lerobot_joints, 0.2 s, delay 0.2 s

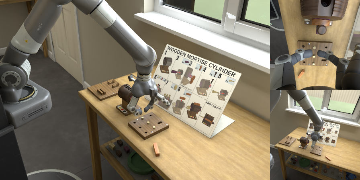R joints 37 31 -10 107 -6 51 -52, 430 -373 857, 0 1 -100, 97 -22 -1, 13, tips 0 -20 158, 30 125 157, 0 17 160, -30 124 157. Torso joints 693. Camera -364 -1014 1597, 64 56 -52, 66 -75 0
{"j1.pos": 37.0, "j2.pos": 30.6, "j3.pos": -10.2, "j4.pos": 106.6, "j5.pos": -5.7, "j6.pos": 51.1, "j7.pos": -52.0, "grip.pos": 9, "thumb_x.pos": 0.0, "thumb_y.pos": -19.8, "thumb_z.pos": 158.0, "index_x.pos": 30.3, "index_y.pos": 124.6, "index_z.pos": 156.9, "middle_x.pos": 0.0, "middle_y.pos": 17.0, "middle_z.pos": 160.3, "ring_x.pos": -30.3, "ring_y.pos": 124.3, "ring_z.pos": 157.1, "t1.pos": 693.5}

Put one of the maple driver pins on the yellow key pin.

{"j1.pos": 36.9, "j2.pos": 31.0, "j3.pos": -10.3, "j4.pos": 107.2, "j5.pos": -5.2, "j6.pos": 49.3, "j7.pos": -51.4, "grip.pos": 9, "thumb_x.pos": 0.0, "thumb_y.pos": -19.7, "thumb_z.pos": 158.0, "index_x.pos": 30.3, "index_y.pos": 124.8, "index_z.pos": 156.8, "middle_x.pos": 0.0, "middle_y.pos": 17.4, "middle_z.pos": 160.3, "ring_x.pos": -30.3, "ring_y.pos": 124.4, "ring_z.pos": 157.0, "t1.pos": 693.4}
